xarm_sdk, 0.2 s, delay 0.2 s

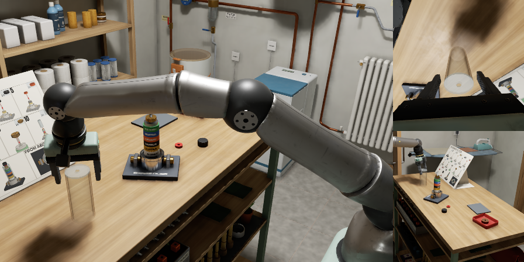R 674 291 119, 18 -18 -97, 70 71 0, 80. Camera 14 778 651, 49 -74 -46, -82 -57 3
arm.set_servo_cartesian([673.9, 291.1, 119.0, -179.9, 15.0, 135.4])
arm.set_gripper_position(620)

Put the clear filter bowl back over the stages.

arm.set_servo_cartesian([674.0, 291.0, 119.3, -180.0, 15.0, 135.4])
arm.set_gripper_position(164)
